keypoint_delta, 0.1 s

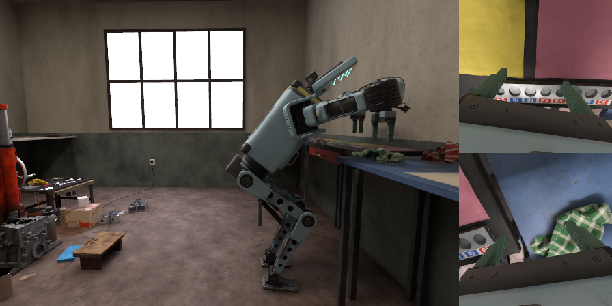R 695 52 1043, 0 100 0, -9 0 -100, 110. L 784 24 1403, 0 100 0, -21 0 -98, 101. Base. Camera 921, 0 11 99, 100 0 0

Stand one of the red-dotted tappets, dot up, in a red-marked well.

L487502521485500510516500492 B500500500
